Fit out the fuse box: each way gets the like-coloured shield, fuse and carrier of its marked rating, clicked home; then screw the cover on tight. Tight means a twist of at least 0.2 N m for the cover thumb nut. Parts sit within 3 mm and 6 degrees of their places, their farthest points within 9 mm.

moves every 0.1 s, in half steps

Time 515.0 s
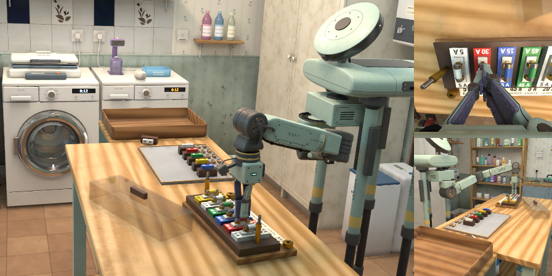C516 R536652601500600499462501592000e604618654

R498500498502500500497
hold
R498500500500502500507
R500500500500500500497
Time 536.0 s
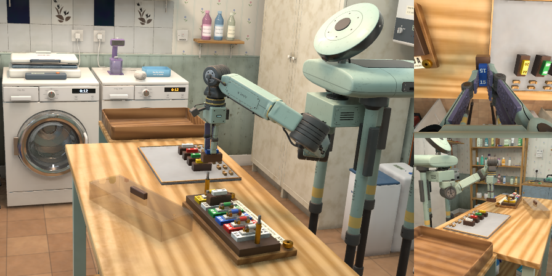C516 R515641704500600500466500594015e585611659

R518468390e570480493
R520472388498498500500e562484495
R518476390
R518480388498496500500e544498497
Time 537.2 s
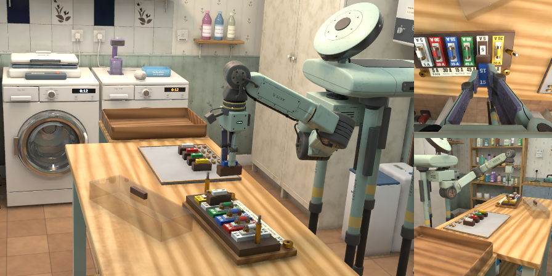C516 R527628635500600501461499592015e605607658

R516508389
R516526393498498500500
R514550413498496500500
R507570437
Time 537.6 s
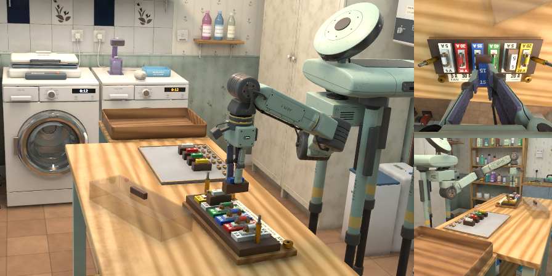C516 R531634616500600501459499591015e602610657

R502566468
R499552488
R500526500
hold
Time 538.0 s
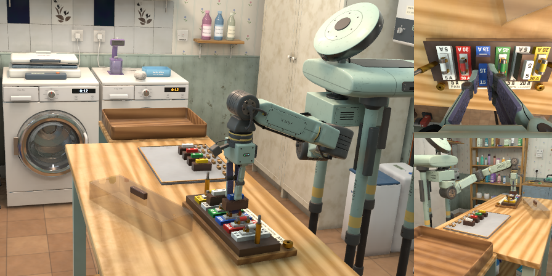C516 R531643613500600500459500591015e604615655

hold
hold
R496510500500500498500
R496520500e500500500
R498526500e506496502
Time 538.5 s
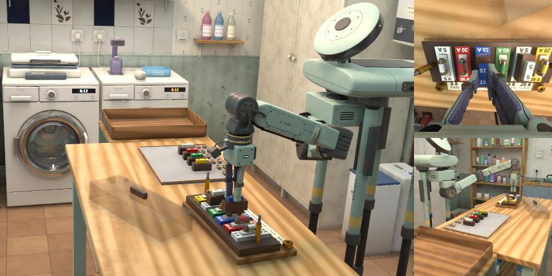C516 R530645613501600500459501591015e604616655

R500524500e510494501
R500524500e510502499
R500526500
R500532498
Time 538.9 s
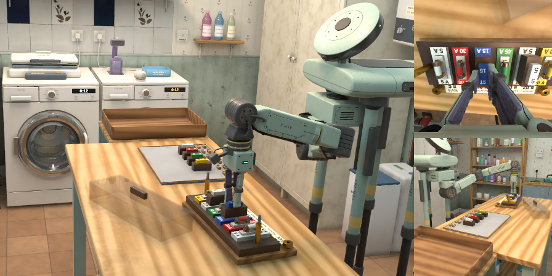C516 R530649613500600499459501591015e606615655

R500538498
R498538498
hold
R498522498
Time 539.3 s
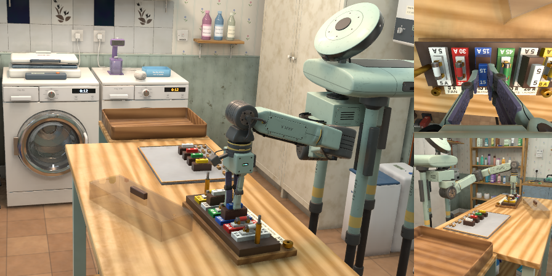C516 R531650613500600499459501591015e606616654

R498514498
R498506498
R498500500
R498498500
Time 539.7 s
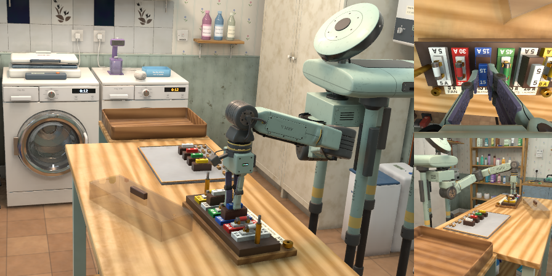C516 R531650613500600499459501591015e606616655

hold
hold
R500500500500500500500
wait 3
R500500500500500500510
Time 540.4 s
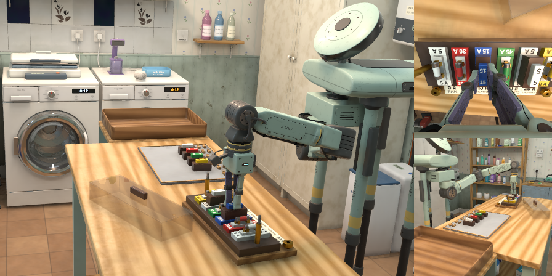C516 R531650613500600499459501591016e606616655

R500500500500500500508
hold
hold
R500494500
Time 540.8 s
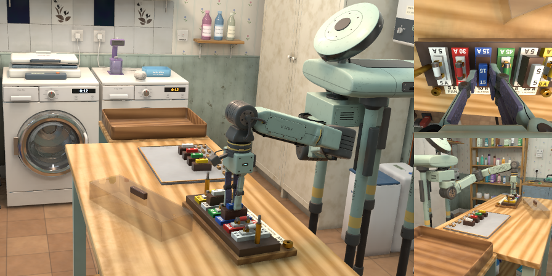C516 R531650613500600499459501591023e606616655

R498480500502500500500
R497466510
R492458533
R489458561500502500504
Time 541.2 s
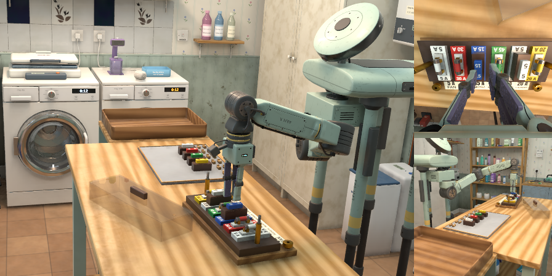C516 R529643617500600500459500591023e605613656

R483470592
R480486610500502500500
R479496620
R479500618502502500500
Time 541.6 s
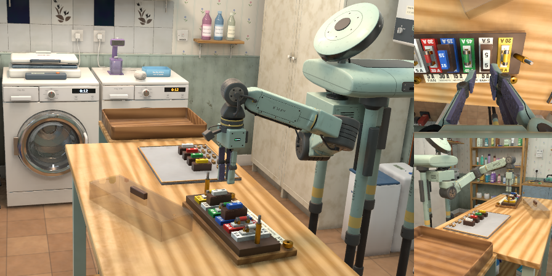C516 R526640639500600499461501592027e608609657

R479504620502504500500
R477504620
R477506620502502500500
R477506622502502500500
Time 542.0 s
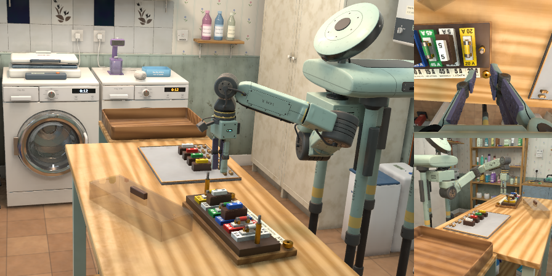C516 R521641663500600499463501593027e607607658

R477508620502502500500
R477506620502504500500
R477506620
R479506620e448494508
